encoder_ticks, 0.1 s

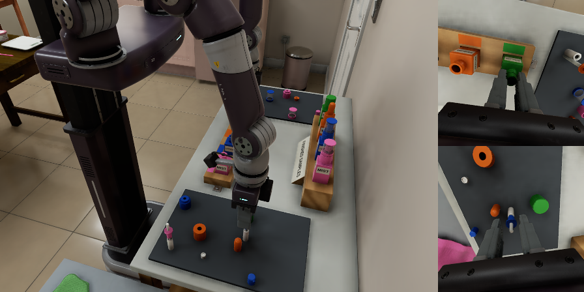R joints 19 50 35 72 0 23 -18, 457 -328 83, 0 0 -100, 2 100 0, 30. L joints -10 34 46 99 7 1 2, 350 135 93, 1 0 -100, 1 100 0, 18. Torso joints 895. Base. Camera 524 -780 646, -22 75 -62, 96 29 1
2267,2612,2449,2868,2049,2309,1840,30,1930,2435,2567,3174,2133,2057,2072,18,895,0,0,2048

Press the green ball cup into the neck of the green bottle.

2268,2607,2450,2872,2049,2309,1839,30,1929,2429,2565,3180,2130,2062,2077,10,894,0,0,2048
